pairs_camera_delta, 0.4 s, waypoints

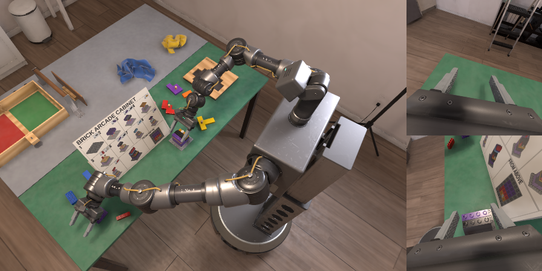R -135 -3 1386, -47 81 34, -76 -57 30, 73. L -532 398 1157, -48 87 12, -83 -49 25, 73. Base. Camera 1297, 3 -49 -87

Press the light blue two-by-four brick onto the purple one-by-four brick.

R: position x=-2 y=-54 z=-25 rotation rx=-0.3 ry=+6.0 rz=+10.6 grip=+11 | L: position x=+0 y=+0 z=+0
